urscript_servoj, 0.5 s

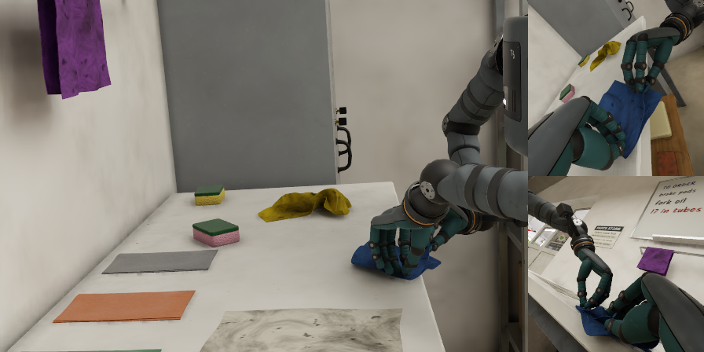R joints 28 54 -107 115 -112 -58 143, 265 -6 24, 53 71 -47, 37 31 88, 0, tips 15 37 125, 22 52 126, 4 51 126, -13 48 122, -28 49 109. L joints 5 63 -35 133 65 -42 -19, 306 91 18, 9 -19 -98, -41 89 -21, 0, tips 15 -42 123, 21 -53 125, 4 -53 125, -12 -49 121, -27 -51 109. Torso joints 771. Camera 380 1201 401, 13 -97 -19, -99 -11 -8
servoj([0.4816, 0.9388, -1.8751, 1.9986, -1.9570, -1.0082, 2.4908]) # right
rq_move(255) # right
set_thumb([0.015, 0.037, 0.125]) # right
set_index([0.022, 0.052, 0.126]) # right
set_middle([0.004, 0.051, 0.126]) # right
set_ring([-0.013, 0.048, 0.122]) # right
set_little([-0.028, 0.049, 0.109]) # right
servoj([0.0957, 1.0960, -0.6056, 2.3149, 1.1430, -0.7328, -0.3337]) # left
rq_move(255) # left
set_thumb([0.015, -0.042, 0.123]) # left
set_index([0.021, -0.053, 0.125]) # left
set_middle([0.004, -0.053, 0.125]) # left
set_ring([-0.012, -0.049, 0.121]) # left
set_little([-0.027, -0.051, 0.109]) # left
set_torso([0.771])

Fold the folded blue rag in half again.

servoj([0.4589, 0.9261, -1.8764, 2.0129, -1.9522, -1.0097, 2.4513]) # right
set_thumb([0.016, 0.055, 0.120]) # right
set_index([0.021, 0.042, 0.122]) # right
set_middle([0.005, 0.045, 0.123]) # right
set_ring([-0.013, 0.047, 0.122]) # right
set_little([-0.028, 0.050, 0.109]) # right
servoj([0.0931, 1.0941, -0.6090, 2.3105, 1.1405, -0.7321, -0.3374]) # left
set_thumb([0.016, -0.038, 0.124]) # left
set_middle([0.004, -0.054, 0.125]) # left
